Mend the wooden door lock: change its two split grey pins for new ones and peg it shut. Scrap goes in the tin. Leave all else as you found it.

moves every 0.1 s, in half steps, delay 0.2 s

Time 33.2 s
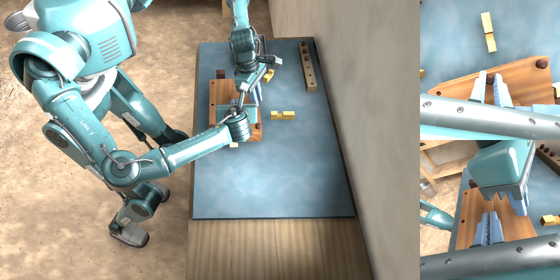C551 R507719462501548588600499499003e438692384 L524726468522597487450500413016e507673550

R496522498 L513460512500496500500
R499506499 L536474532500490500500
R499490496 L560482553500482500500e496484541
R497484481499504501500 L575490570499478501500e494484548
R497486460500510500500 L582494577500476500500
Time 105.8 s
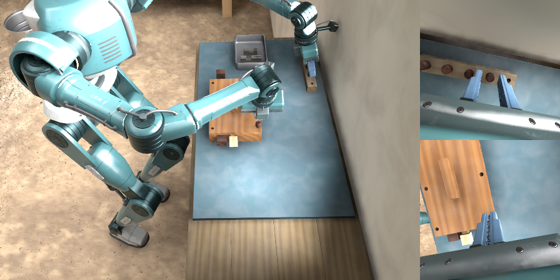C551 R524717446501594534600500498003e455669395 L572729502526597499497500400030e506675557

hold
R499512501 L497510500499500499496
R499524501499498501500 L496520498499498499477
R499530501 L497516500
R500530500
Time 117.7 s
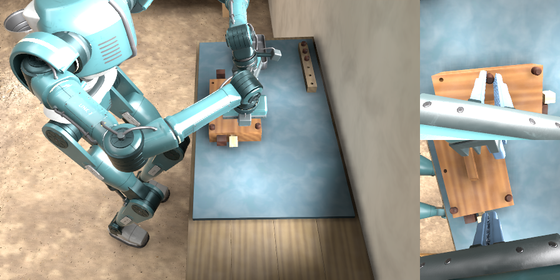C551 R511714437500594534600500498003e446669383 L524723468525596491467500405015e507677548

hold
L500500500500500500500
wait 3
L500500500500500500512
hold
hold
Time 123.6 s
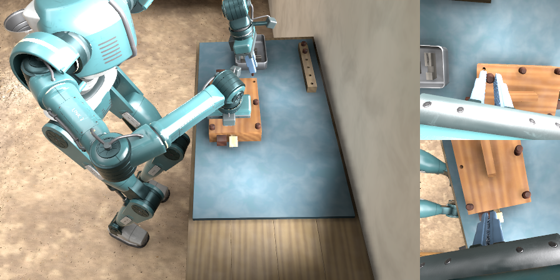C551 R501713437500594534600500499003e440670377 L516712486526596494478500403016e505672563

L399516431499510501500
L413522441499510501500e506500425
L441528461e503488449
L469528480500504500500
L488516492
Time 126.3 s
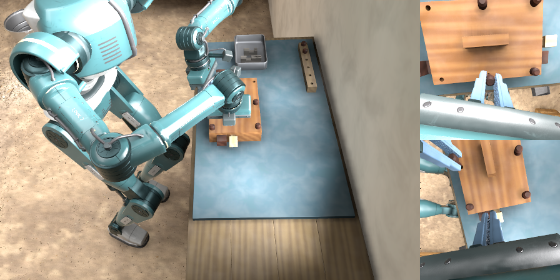C551 R501713437500594534600500499003e440670377 L490723468523597492468499405015e507676543

L499516499
L500508500
hold
hold
L500502500500500500512
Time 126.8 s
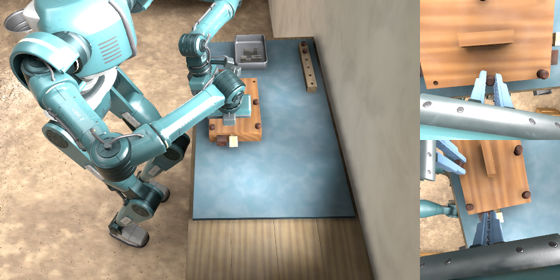C551 R501713437500594534600500499003e440670377 L490727469522597492468500405015e507678543

hold
hold
hold
L500492500500500500503
L501472501
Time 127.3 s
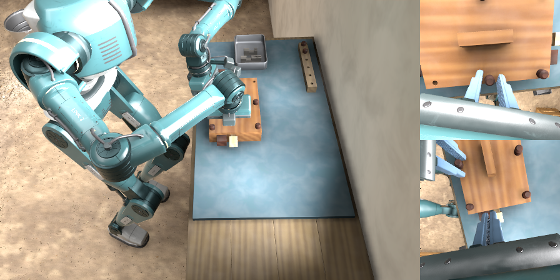C551 R501713437500594534600500499003e440670377 L490727468522597492468500405027e507678543

L516454512500498500500
L542452532500496500500
R496500511 L568460552500492500500e501468571
R490500531 L588474569500490500500
R479500561 L599484578499490499500
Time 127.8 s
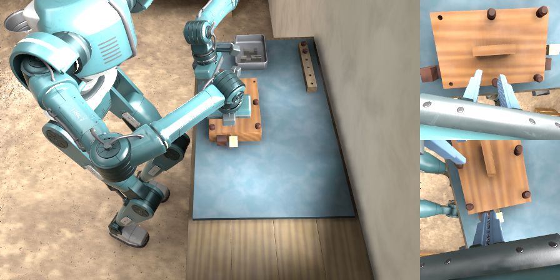C551 R501713438500594534600500499003e440670377 L499717475523597493471500404030e507672551

R470502590501502501500 L601494581499490499500
R464504604 L603500580500490500500
R462508605 L603504580500488500500
R467512590 L603506580500488497500e478490554
R478516565501500499500 L603508580500490497500
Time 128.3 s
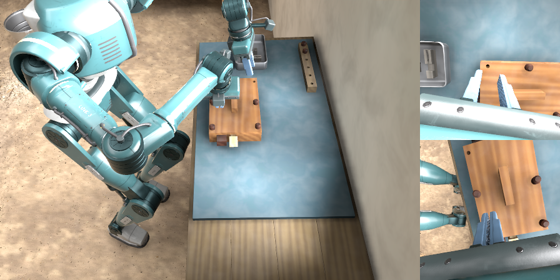C551 R492715464500594534600500498003e447671384 L529716499523597495482499402030e502670574

R488514535 L600512577500490497500
L601516579501488499500
R500502503 L603518580501488499500
L600520577499490499500
L592524571499490499500
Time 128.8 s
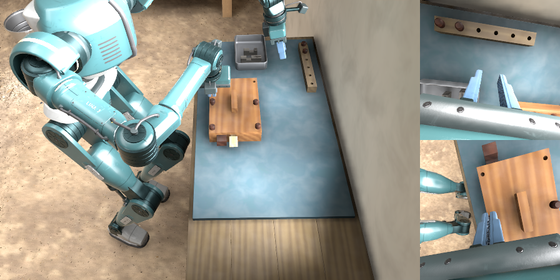C551 R490717471501594534600500498003e450673388 L557720521525597498492500400030e498670582

L579528559500492497500e506500489
L554532540500494497500e506502489
Re501494501 L527532519
L510526505
hold
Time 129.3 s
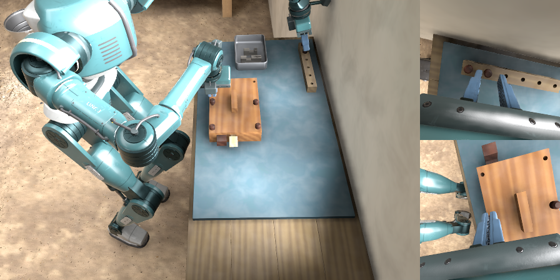C551 R490717471501594534600500498003e450672388 L572728533525597499498500400030e499671580

hold
hold
hold
hold
R500514500 L499512499500500500496
R500526500499500501500 L497522500500500500477
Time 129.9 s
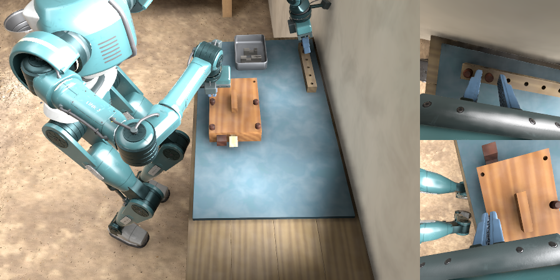C551 R490717470501594535600500498003e450672388 L572729532526597499497500400030e499672579

R500532500
R499530501 L500506500
R500534500
R500534500
R500534500
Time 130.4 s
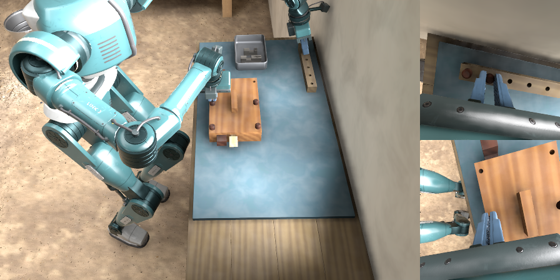C551 R490722471501594534600500498003e450675389 L572731532526597499498500400016e499673579

R500530500 L501502499501500501500
R500514500
R501498499 L501500501
R506482498 L501486501
R514468495 L500468500
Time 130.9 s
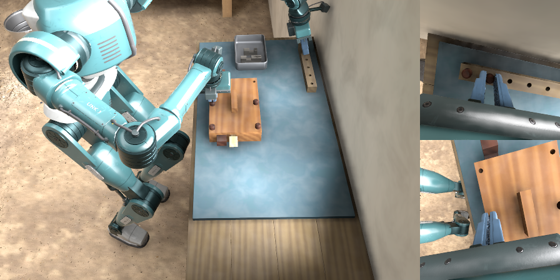C551 R490722470500594534600501498003e450675389 L572731533525597500498500400016e499673579

R535466488 L499454499
R560470477 L496454496
R576476468 L478460482
R578482468 L456468462
R564490476 L433472442
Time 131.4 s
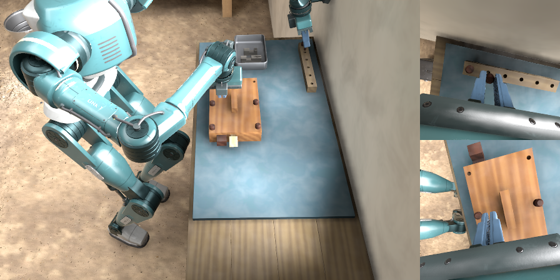C551 R504714465500594534600501498003e453671391 L569720529526597500498500400016e499669580

R542500481 L417478430
R520504490 L410484425
L407488422
L407494422e515498471
L409500421501500501500e518500463
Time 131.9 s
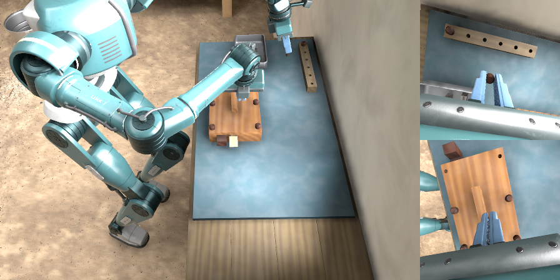C551 R512714462500594534600501498003e455670395 L546715510526596499498500400016e499669579

L413506425e520502453
L419510433
L442516452
L465522469
L485516486
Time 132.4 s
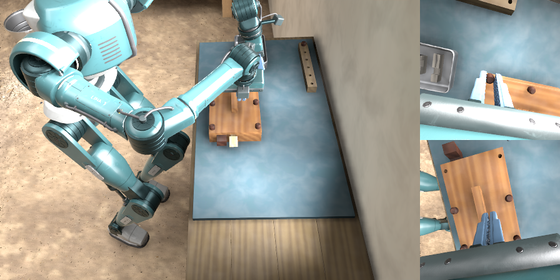C551 R512714462500594534600501498003e455670395 L526718493526597500498500400016e503670569

hold
L500500500
hold
L500502500
L500514500
L500526503
L500532503
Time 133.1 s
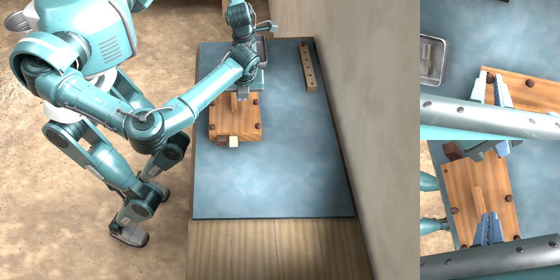C551 R512714462500594534600501498003e455670395 L524719492526597500498500400016e504672568

L500528500
L500518500
hold
hold
L500500500
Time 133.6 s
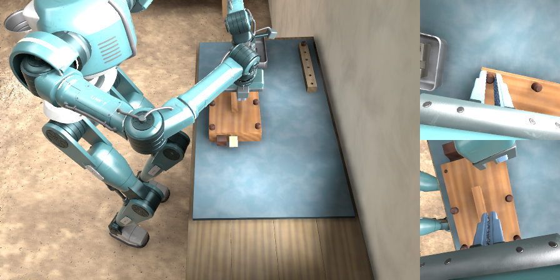C551 R512714462500594534600500498003e455670395 L524725493526597500498500400016e503674568

hold
hold
hold
L500500500500500500512
hold
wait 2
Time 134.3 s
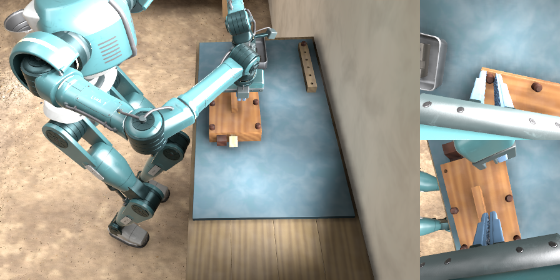C551 R512714462500594534600501498003e455670395 L524725493526597500498500400024e503674568

L500496500500500500503
L500482500
L508470506
L524470524
R504498507 L543478545
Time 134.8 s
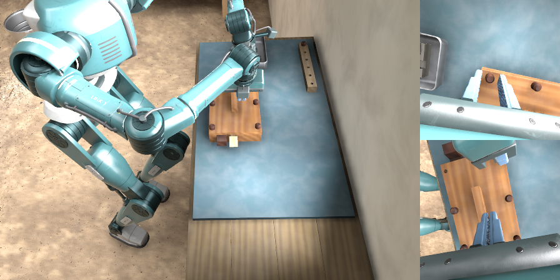C551 R512714462500594534600501498003e455670395 L525721493526597500498500400031e503673568

R511492525 L564486566
R521488551 L580492581
R530494583 L584498589
R538504603 L585502590e477490544
R540514609 L587508589e482490532
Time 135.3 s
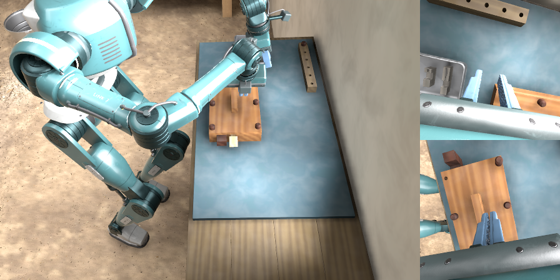C551 R515712469500594534600501498003e461669404 L540718509526597500498500400031e498670580

R535520594500500497500 L585512587499500499500
R526524568 L585516587
R516522539 L580520581
R507512517 L567526569
L549530550
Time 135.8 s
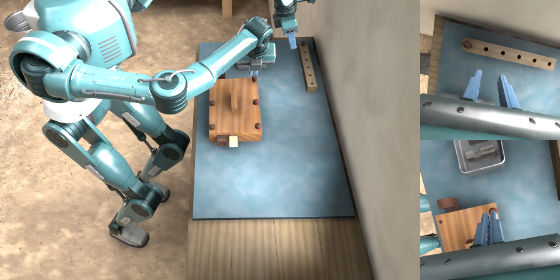C551 R524717493500594534600500498003e467669427 L564721533526597499498500400031e495670586

L527532527
L508528506
L501514499
hold
L500500500
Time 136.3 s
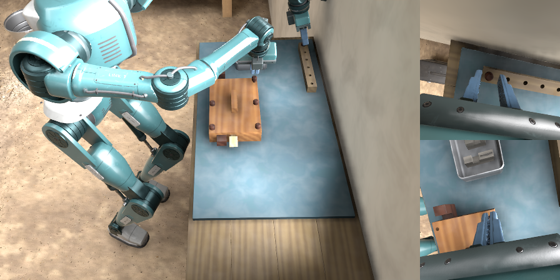C551 R524718495501594534600500498003e467669427 L572728542526597500497500400031e496672585

hold
R500504500 L499506501500500500496
R497516500500498500500 L499516501
R497526500 L499520501500500500477
R500530500 L500512500
R500530500
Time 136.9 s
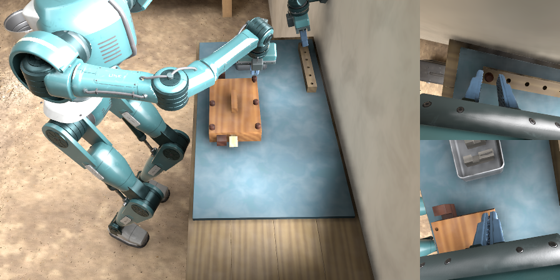C551 R524720495500594534600500499003e467671427 L572731543526597500498500400022e495673585

R500540500
R501540499 L503504500
R501534499
R501526499
R501508499
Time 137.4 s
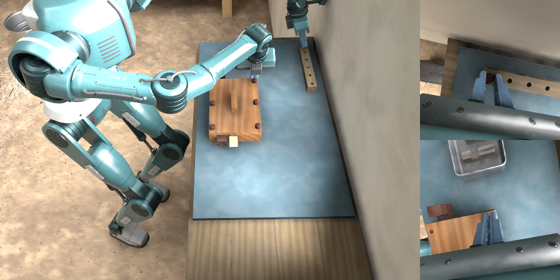C551 R524722495501594535600499499003e467672427 L572731542526596500497500400016e495673585

R500490497 L503496500
R496474493 L501480501
R486462478 L500460500e501478504
R469464453 L497452497
R453470429 L486456491
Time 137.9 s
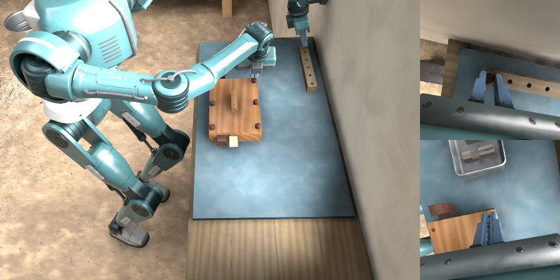C551 R523718493500594534600500499003e467670424 L572727543526597500497500400016e496672585

R443476414 L460464476500502500500
R436482407 L433470460
R438488408 L411476448
R445498420500500503500 L398480438
R461508444 L392486435
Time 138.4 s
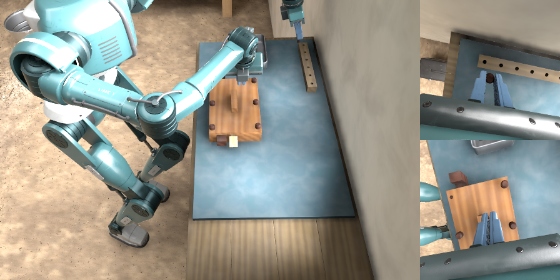C551 R508712470501594534600499499003e457669397 L559718534527596499497500400016e493668590

R475512466 L389490435
L392492435e506496492
L389494432500500503500e516496478
L389496432e522502470
L389500432501500501500e530504455
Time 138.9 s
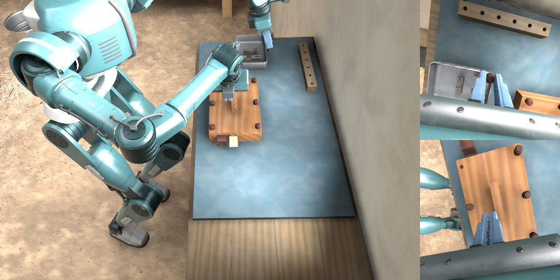C551 R502713462500594534600500499003e451670389 L533714519527596499497500400016e493668589

L389500432
R499500499 L392504435
L395512438
L410518446
L437524462
